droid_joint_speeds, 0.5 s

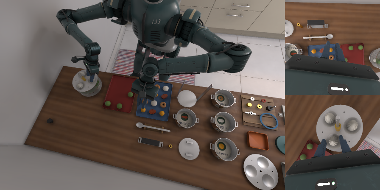R joints 93 47 -91 119 -118 95 99, 480 -213 144, 44 -23 -87, -49 -87 -1, 42. L joints 122 45 -110 112 -97 73 69, 512 178 233, 50 2 -86, 3 -100 0, 17. Torso joints 337. Base. Camera 660 307 833, -30 -23 -93, -48 88 -6

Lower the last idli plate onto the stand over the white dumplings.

[-0.01, -0.33, 0.01, -0.23, -0.01, -0.21, -0.36, 1.00, -0.22, -0.07, -0.20, -0.01, -0.34, -0.05, 0.55, 1.00, 0.008, 0.000, 0.000, 0.000]
